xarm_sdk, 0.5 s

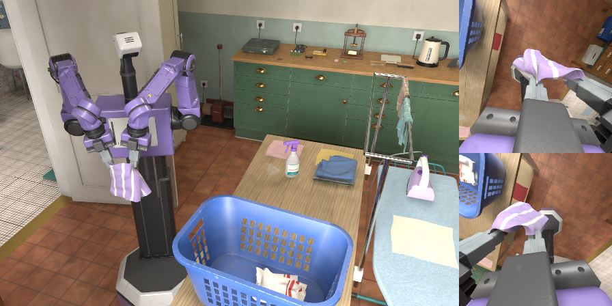R 448 -40 1274, 1 20 -98, 14 -97 -20, 2. L 451 47 1273, -1 -20 -98, -21 -96 20, 3. Base. Camera 1636 288 2032, -85 7 -53, 9 100 -1
right.set_servo_cartesian([448.1, -39.6, 1273.5, -168.6, -2.1, 7.7])
right.set_gripper_position(18)
left.set_servo_cartesian([451.0, 47.1, 1273.4, 168.4, -2.1, -12.0])
left.set_gripper_position(24)
base.move(0.0, 0.0, 0.0)

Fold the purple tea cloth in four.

right.set_servo_cartesian([449.9, -39.3, 1273.2, -168.8, -2.1, 7.8])
right.set_gripper_position(12)
left.set_servo_cartesian([452.1, 48.5, 1272.9, 168.5, -2.0, -11.8])
left.set_gripper_position(19)
base.move(-3.8, -0.5, 14.1)
